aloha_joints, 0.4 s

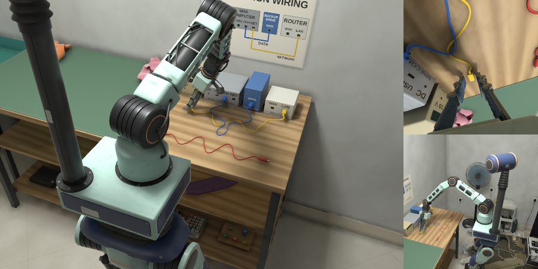R joints 15 60 22 83 8 37 -93, 621 106 38, 7 40 -92, -99 13 -1, 31. Torso joints 406. Base. Camera -594 -387 917, 74 27 -62, 36 -93 2
[0.256, 1.053, 0.381, 1.441, 0.139, 0.642, -1.617, 0.22, 0.406, 0.000, 0.000, 0.000]

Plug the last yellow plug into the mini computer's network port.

[0.246, 1.089, 0.379, 1.430, 0.134, 0.614, -1.619, 0.22, 0.406, 0.000, 0.000, 0.000]
